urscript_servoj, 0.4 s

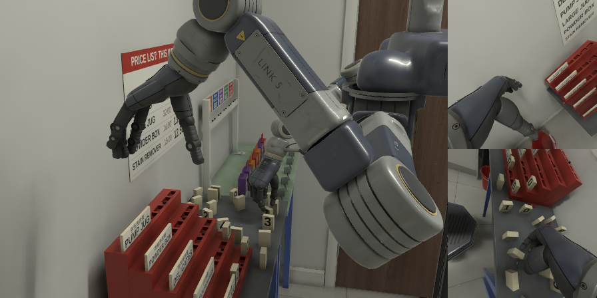R joints 65 85 -120 103 91 -37 -29, 397 -216 57, -8 -15 -99, 46 87 -17, 11, tips 15 28 125, 15 65 125, 6 43 74, -10 40 66, -21 40 59. L joints 92 89 -44 104 92 -99 11, 373 417 411, 0 0 -100, -100 0 0, 96, tips 15 12 123, 21 -106 124, 4 -106 125, -13 -107 122, -28 -104 102. Torso joints 634. Base. Camera 44 961 610, 37 -88 -30, -92 -39 0
servoj([1.1313, 1.4815, -2.0996, 1.8032, 1.5917, -0.6470, -0.4992]) # right
rq_move(226) # right
set_thumb([0.015, 0.028, 0.125]) # right
set_index([0.015, 0.065, 0.125]) # right
set_middle([0.006, 0.043, 0.074]) # right
set_ring([-0.010, 0.040, 0.066]) # right
set_little([-0.021, 0.040, 0.059]) # right
servoj([1.6093, 1.5452, -0.7732, 1.8068, 1.6108, -1.7197, 0.1953]) # left
rq_move(0) # left
set_thumb([0.015, 0.012, 0.123]) # left
set_index([0.021, -0.106, 0.124]) # left
set_middle([0.004, -0.106, 0.125]) # left
set_ring([-0.013, -0.107, 0.122]) # left
set_little([-0.028, -0.104, 0.102]) # left
set_torso([0.634])
set_base([0.000, 0.000, 0.0000])

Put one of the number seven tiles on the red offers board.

servoj([1.1186, 1.4678, -2.1297, 1.7832, 1.5816, -0.6170, -0.5035]) # right
rq_move(253) # right
set_thumb([0.015, 0.036, 0.124]) # right
set_index([0.016, 0.058, 0.126]) # right
set_middle([0.007, 0.044, 0.074]) # right
servoj([1.6082, 1.5490, -0.7709, 1.8034, 1.6133, -1.7215, 0.1954]) # left
set_torso([0.632])
